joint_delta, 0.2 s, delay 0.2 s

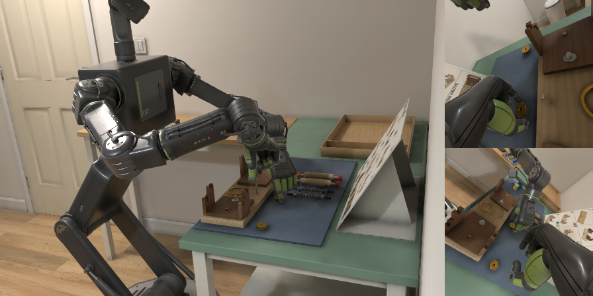R joints 68 40 -53 74 100 -89 -61, 531 -202 158, -1 0 -100, -1 100 0, 13, tips 17 27 107, 17 66 108, 6 43 74, -10 40 66, -22 39 59. L joints 55 19 -64 83 59 -60 -6, 522 -23 23, 1 0 -100, -51 86 0, 19, tips 15 -23 124, 15 -70 126, 6 -43 75, -10 -40 66, -21 -39 60. Torso joints 405. Base. Camera 927 -1214 608, -41 85 -31, 91 41 -9

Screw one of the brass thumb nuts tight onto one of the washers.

Rt500500500i500500500m500500500r500500500l500500500 L500502500501501500499490t500495500i501509500m500500500r499500500l500500500 B500500500
